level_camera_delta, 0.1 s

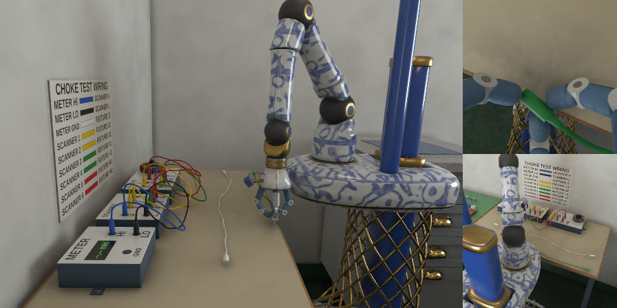R 133 391 950, 0 100 -7, 4 7 100, 19, tips 0 -25 132, 12 7 133, -11 6 133. Base. Camera 1210, 1 21 98, 100 -3 0

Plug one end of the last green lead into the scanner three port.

R500495500500500500481t500510494i487493490m512493491 B500500500
